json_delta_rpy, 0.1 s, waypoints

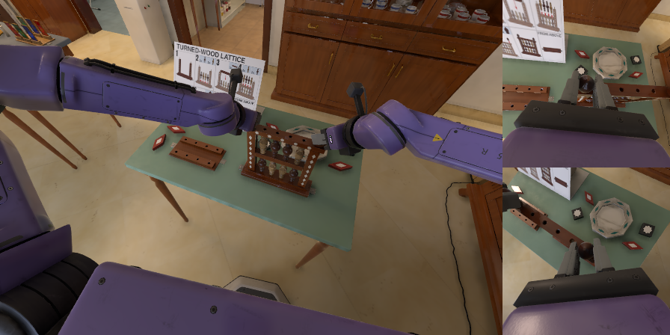R 532 -97 282, 54 35 -76, 54 -84 0, 28. L 569 105 283, 73 -21 -65, -27 -96 0, 28. Base. Camera 119 14 696, 55 11 -83, 20 -98 0

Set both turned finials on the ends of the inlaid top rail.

{"right": {"position": {"x": 0.4, "y": 0.4, "z": -1.8}, "rotation": {"roll": 0.0, "pitch": 0.1, "yaw": 0.0}, "grip": 0.41}, "left": {"position": {"x": 0.5, "y": -0.4, "z": -1.7}, "rotation": {"roll": 0.3, "pitch": 0.2, "yaw": 0.3}, "grip": 0.41}, "base": {"forward": -0.3, "left": 0.0, "turn_left": 0.0}}
